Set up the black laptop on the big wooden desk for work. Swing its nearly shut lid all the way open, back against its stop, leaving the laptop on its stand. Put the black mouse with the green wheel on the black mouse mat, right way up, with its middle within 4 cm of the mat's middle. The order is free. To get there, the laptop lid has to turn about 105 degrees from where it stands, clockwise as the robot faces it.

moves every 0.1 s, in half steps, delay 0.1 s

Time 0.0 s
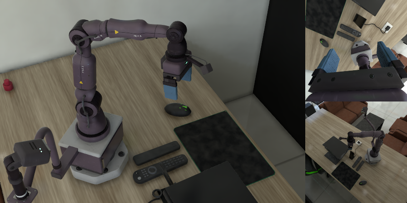C544 R517729506504599488456491411094e445697535

hold
R501504506499500498500
R501512515498500496500
R503526530494498494500
R504540550491496491500
R506550565489496488500
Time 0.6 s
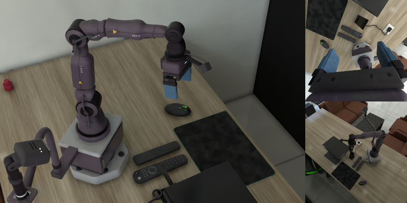C544 R518734513509598484456489411094e440697536

R506558574490498485500
R505564577491498487500
R505564577492496489500
R504564578493496488500
R504564578495496487500
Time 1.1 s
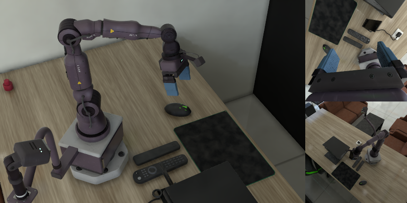C544 R519752534522594475457486411094e435697537

R504566578496496489500
R504568578498496492500
R504568578498494492500
R503568576498494492500
R502568574501496493500
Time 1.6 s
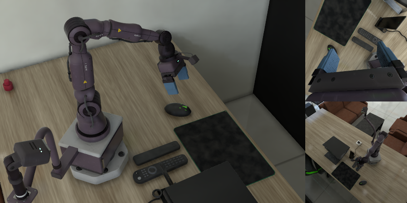C544 R520771556531591473460487409094e443697539

R502570574503496494500
R500570575504494495500
R499572573504494495500
R498574572504494495500
R496574573505494497500
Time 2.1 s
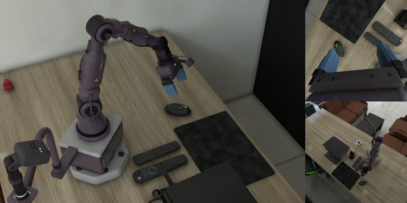C544 R520791576537590477465491407094e461700547

R496574573508494498500
R496576568508494498500
R495578566508494498500
R492580564506494499500
R490576558506494499500e547548549
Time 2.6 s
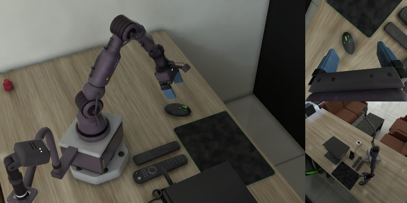C544 R519813596539591485470497405094e476711562

R491570550504494500500e550550537
R493556538504496500500e541544525
R495536523503496501500e526530515
R497518511e513514507
Re504504503
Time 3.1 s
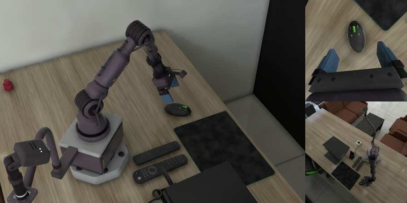C544 R517826605540591489474500403094e486721568

hold
R500500500
hold
R502506499
R506514499
R512532498
R516552496e526538515
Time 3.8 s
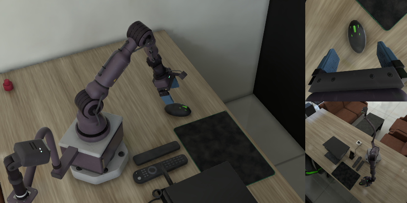C544 R518829605540591489474500403094e487723570

R519562494e539548508
R519560494e536550508
R516550496e524540510
R512538498e513530511
R508528498e509522509
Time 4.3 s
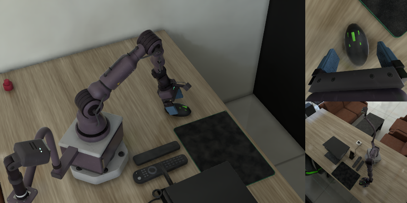C544 R522844603539591489474500403094e495735573

R508522498e507516505
R504514500e505510504
Re501504502
R500500500
R500500500502498499460
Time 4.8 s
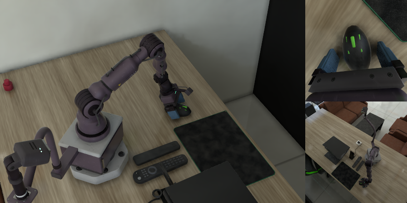C544 R524848603540591489474500403094e496738574

hold
R499500498500500500500
hold
hold
hold
hold
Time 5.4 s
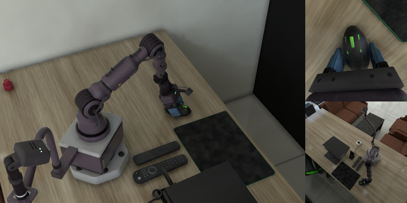C544 R524848603540591490475500403061e496738574

hold
R502486499
R503472496
R511452487500502500500
R523438471500504500500
R539448447500506500500
R554468427500510500500
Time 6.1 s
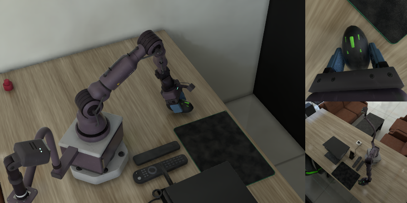C544 R527837598540591489473501404061e494728565

R560486417498512501500
R561494416499512498500
R563498415499512498500
R563498415500512500500
R561498416500512500500
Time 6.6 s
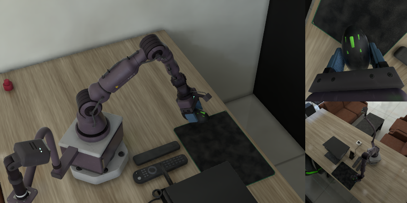C544 R544834575538591484462500407061e499727552

R561498416499512498500
R561500416499510498500
R561506419500510500500
R553524430500508500500
R541538446500506500500
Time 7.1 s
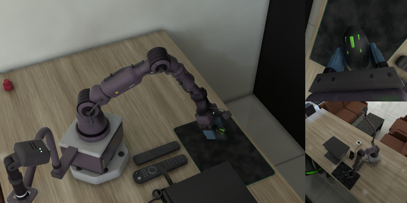C544 R561835552537591480453500412061e504732539

R523536467
R509528488
R502516499499500498500
hold
hold
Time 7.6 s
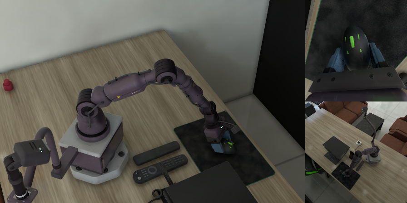C544 R566843546537591479451500413061e507738538

hold
hold
R501508502
R501518502
R500522500
R500518500
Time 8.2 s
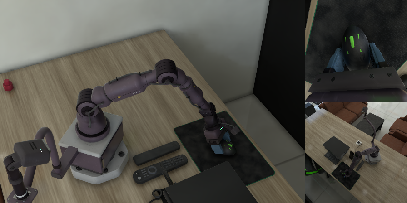C544 R566846546536591479451500413061e509740539

R500510500
R500504500501500502525
R500500500
hold
hold
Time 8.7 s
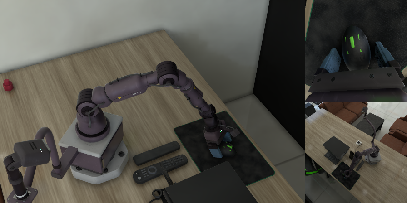C544 R566848546536591480451500413086e509741539

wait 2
R495488503
R489472506499502498500
R480448509498508496500e478456501
R473430508497516495500
R473432501496532489500
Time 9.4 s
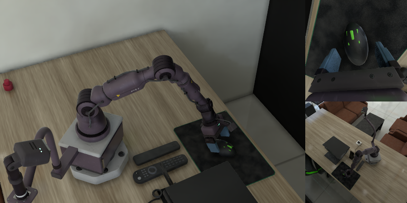C544 R561837548537590476446500416086e504732540

R478444494495544482494
R483454486492550477500
R488460482493550474496
R489464476494548472500
R489466472493546470495
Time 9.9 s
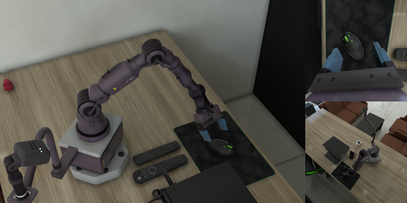C544 R557824544540579454416513448076e497724549

R488470470493544467500
R492472468493542463496
R492474465494542460500
R493476463496540459496
R494480460496536459500
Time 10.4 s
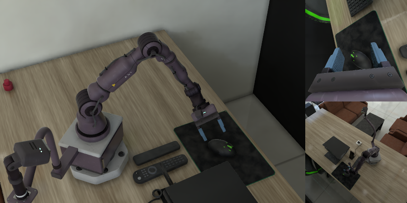C544 R554816534542561433411543483063e495723555

R494482460495534457495
R495482462495532453500
R495482462496528450496
R494482460496526450500
R495482462496524450495
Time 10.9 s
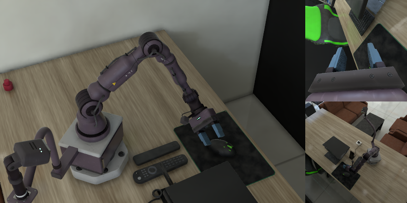C544 R553811523543538418437578503054e496726559

R495482462495522448500
R495482462495518448500
R495482462496514447500
R496482459495512446500
R495480453495510448500
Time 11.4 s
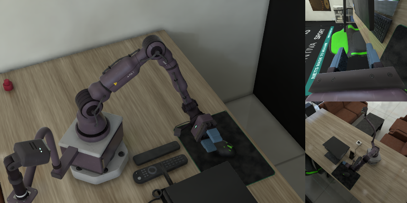C544 R551806512541512410484599505049e499732562

R493478449496506455500
R492482456498504471500
R493488467500502487500
R498494483
hold
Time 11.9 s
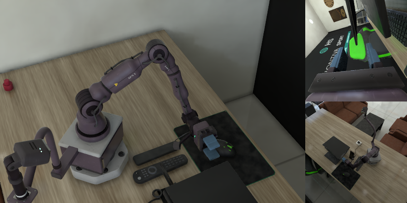C544 R550802502540500408508600504049e501734560

R500500500
hold
R501500497
R505500488
R512500475500500500493
R520498457
R527498442500500500476
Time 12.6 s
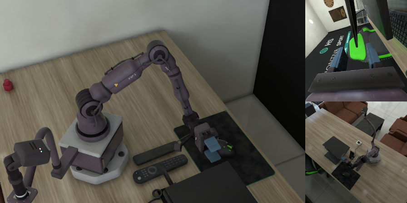C544 R552802498540500408508600504041e502735557

R524498444
R519496455500500500491
R515496469
R510492476501500497500
R504480486504500491500
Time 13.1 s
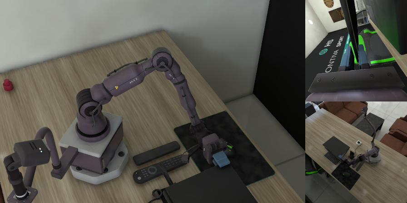C544 R557801485539500408508600503014e505737552

R496466493508502485500
R489448492509506479500
R485440490513510474500
R480438488516514471500
R477440487517518473500
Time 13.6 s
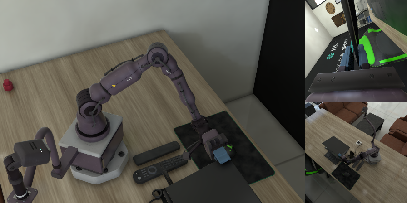C544 R555790484535503406526596512015e499726549

R474442485518518474500
R472446486520518473500
R469448485520518473500
R467450486521516475500
R464454483523514476500
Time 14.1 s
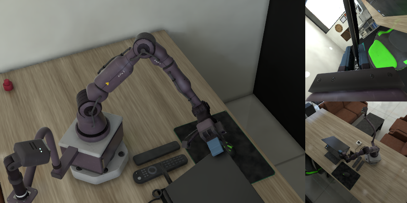C544 R548775480521513403552583523015e487713545

R462458484523514476500
R459460484523514476500
R457462485524512478500
R456466483524512478500
R455470481524512478500
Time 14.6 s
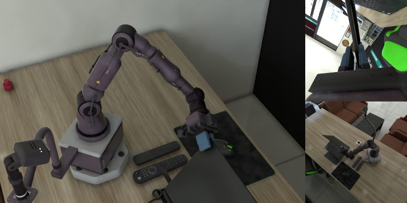C544 R537764476514532406572562532015e471703539

R451472481527510478500
R450476479527510478500
R450480479527508478500
R447484479529508477500
R447486479530506479500
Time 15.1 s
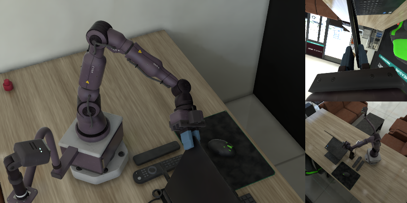C544 R524758471516551416586535538015e451698535

R447490479528504480500
R446494477528504480500
R447498479530504479500
R447500479530502479500
R447504479530500479500
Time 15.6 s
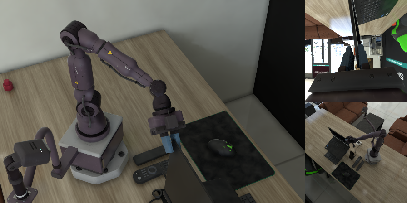C544 R509755465526569432591505540015e434697533

R447508479529500477500
R447510479527498478500
R453512480523498479500
R461512483516498480500
R467512486510500485500
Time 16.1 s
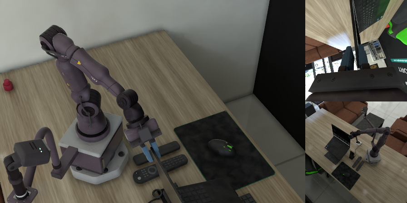C544 R496757460542576450589476539015e419700530

R476510490508500489500
R482508492506500490500
R487508493503500494500
R494506497503500496500
hold
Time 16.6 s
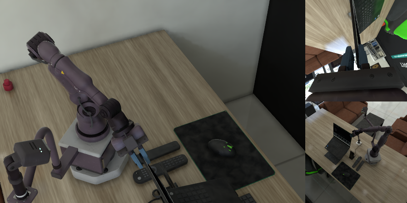C544 R491759458550574455586465538015e412703528

hold
R494494501498500501532
R487484505498500501538
R478466510
R474448514500500500526
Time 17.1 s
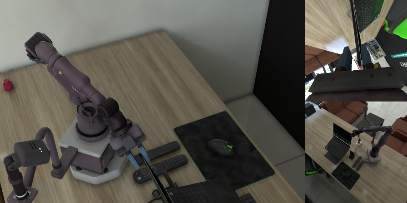C544 R489757458550574454586465538047e408704530

R467432518e452524517
R461424521500500500506e452526517
R463430520e463522516
R470442516
R481462511
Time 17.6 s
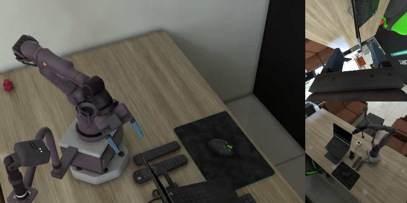C544 R479738464550573454586465538068e397710535

R489478506
R495488503
R498496501500500500503
hold
hold
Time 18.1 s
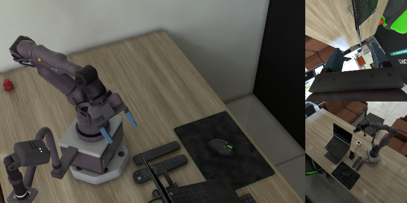C544 R477734465550573454586465538071e396711536

hold
hold
hold
hold
hold
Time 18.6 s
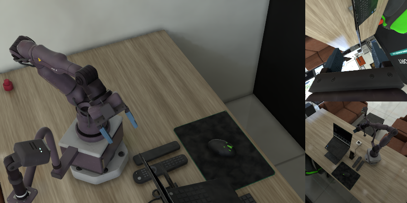C544 R477734465550573454586465538071e396711536

hold
hold
hold
hold
hold
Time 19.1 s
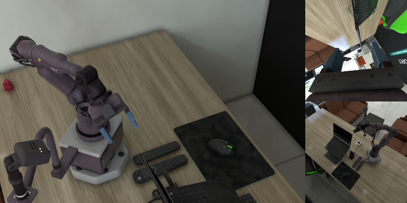C544 R477734465550573454586465538071e396711536

done
